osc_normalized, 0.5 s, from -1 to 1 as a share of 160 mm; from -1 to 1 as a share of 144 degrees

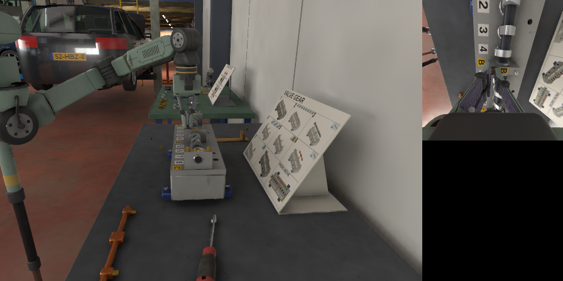R 725 72 181, 1 0 -100, 100 7 1, 6. Base. Camera 729 -797 418, 8 94 -33, 100 -8 2

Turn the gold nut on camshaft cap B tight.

[0.000, -0.006, -0.001, 0.001, -0.001, -0.436, 0.99, 0.000, 0.000, 0.000]
